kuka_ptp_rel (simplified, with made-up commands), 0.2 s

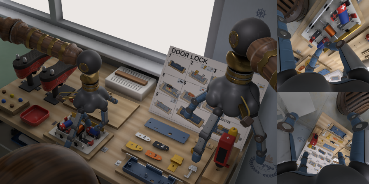R joints 55 102 -77 115 106 -96 -27, 594 -228 345, 0 0 -100, 0 100 0, 195, tips 0 -110 179, 109 0 179, 0 109 179, -109 0 179. L joints 60 87 -104 125 79 -80 -11, 542 253 77, 0 0 -100, -22 98 0, 17, tips 0 19 179, 140 0 163, 0 -18 178, -146 0 157. Torso joints 275. Base. Camera -8 -479 936, 58 54 -61, 70 -71 5

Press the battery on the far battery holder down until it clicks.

L: PTP_REL {A1 -0.07, A2 -0.62, A3 -0.77, A4 -0.33, A5 -0.91, A6 0.31, A7 -0.04}
L: SET_index({index_x 1.0, index_y 0.0, index_z -0.8})
